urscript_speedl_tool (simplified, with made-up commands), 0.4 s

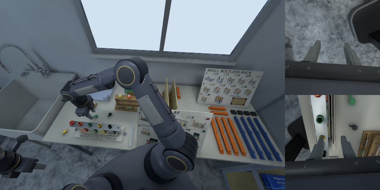R -306 596 315, 4 100 0, 2 0 100, 37. L -500 617 51, 0 100 1, 100 0 -9, 52. Base. Head -25 52. Camera 799, 0 79 61, 100 0 0

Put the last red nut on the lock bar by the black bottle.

right: speedl(in_tool([-0.223, 0.042, -0.066, 0.03, -0.03, 0.77]), a=5)
right: rq_move(169)
left: speedl(in_tool([0.000, 0.000, 0.000, 0.00, 0.00, 0.00]), a=5)
left: rq_move(133)
set_base([0.000, 0.000, 0.000])
set_head([0.00, 0.00])
